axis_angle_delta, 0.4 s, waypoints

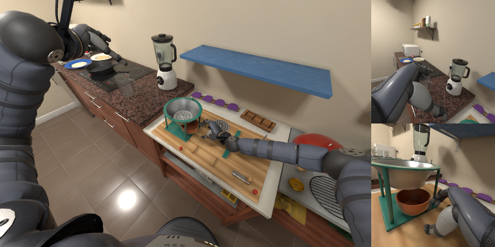R 610 -6 921, 25 60 -76, 92 10 38, 56, tips 12 11 124, 21 82 126, 4 83 125, -10 43 56, -22 42 51. L 536 318 1350, 72 -28 -63, -59 -73 -34, 96, tips 15 12 123, 21 -106 124, 4 -106 125, -13 -107 122, -28 -104 102. Base. Camera 129 13 1482, 68 11 -73, 17 -99 0

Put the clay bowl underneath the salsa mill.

right position: 0.2 0.6 -0.4; rotation: 0.36 0.51 -0.79 17.1; gripper: 5.6; thumb: 0.0 0.0 0.0; index: 0.0 0.0 0.0; middle: 0.0 0.0 0.0; ring: 0.0 -0.1 0.0; little: 0.1 -0.1 0.1
left position: 0.0 0.0 0.0
base: 0.0 0.0 0.0
